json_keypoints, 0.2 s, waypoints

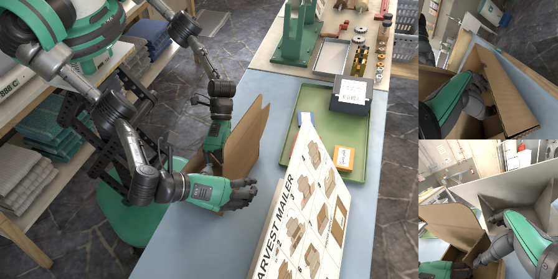R 594 -291 160, 9 80 -60, 99 -13 -2, 96, tips 16 -11 123, 20 98 127, 4 103 125, -12 103 122, -28 102 103. L 512 -163 19, 33 -8 -94, 14 99 -3, 41, tips 15 -19 125, 21 -75 126, 4 -76 125, -12 -75 121, -27 -78 109. Base. Camera 778 -721 784, -32 61 -73, 92 38 -9
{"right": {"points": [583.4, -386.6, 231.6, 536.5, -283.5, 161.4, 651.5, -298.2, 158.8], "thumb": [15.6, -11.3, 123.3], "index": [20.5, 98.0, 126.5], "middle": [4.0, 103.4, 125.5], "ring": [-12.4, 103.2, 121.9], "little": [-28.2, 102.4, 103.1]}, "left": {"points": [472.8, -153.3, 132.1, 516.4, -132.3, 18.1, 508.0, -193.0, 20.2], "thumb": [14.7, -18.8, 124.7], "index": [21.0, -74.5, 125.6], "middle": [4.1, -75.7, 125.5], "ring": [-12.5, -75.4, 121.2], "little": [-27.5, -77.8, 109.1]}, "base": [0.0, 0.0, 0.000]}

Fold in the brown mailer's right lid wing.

{"right": {"points": [583.4, -384.4, 229.8, 542.1, -280.0, 162.6, 644.9, -293.8, 158.3], "thumb": [15.3, -7.0, 124.9], "index": [20.6, 92.7, 125.3], "middle": [3.9, 91.6, 125.3], "ring": [-12.4, 92.1, 121.8], "little": [-27.2, 96.2, 106.2]}, "left": {"points": [474.0, -153.3, 123.2, 517.5, -128.0, 9.4, 508.6, -193.7, 10.7], "thumb": [16.2, -18.1, 124.3], "index": [22.1, -82.0, 126.1], "ring": [-12.4, -75.5, 121.2], "little": [-27.6, -77.6, 109.0]}}
